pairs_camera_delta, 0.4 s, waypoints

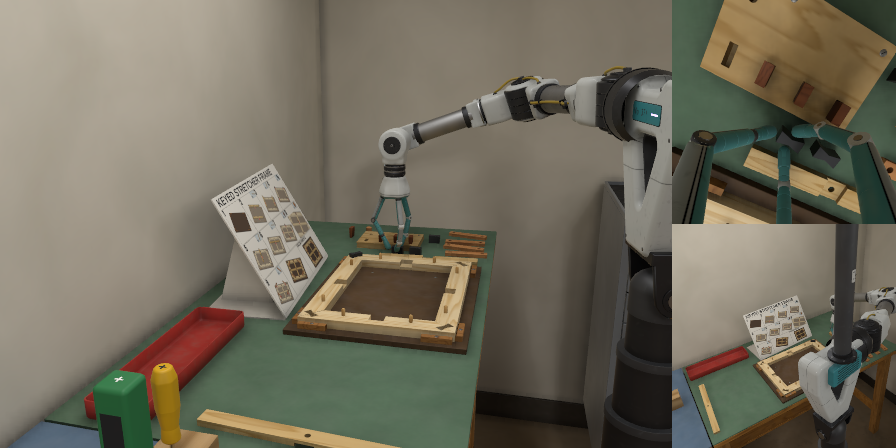R 166 62 1725, 3 96 27, 95 6 -31, 21, tips 0 -17 200, 15 9 200, -14 8 199. Base. Camera 556, -2 -96 -27

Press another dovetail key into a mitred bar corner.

position x=+0 y=+0 z=+0 rotation rx=+0.0 ry=+0.0 rz=+0.1 grip=-11 thumb thumb_x=+0 thumb_y=+7 thumb_z=+0 index index_x=-6 index_y=-4 index_z=+0 middle middle_x=+4 middle_y=-2 middle_z=+0 | base forward=+0 left=+0 turn_left=+0.0
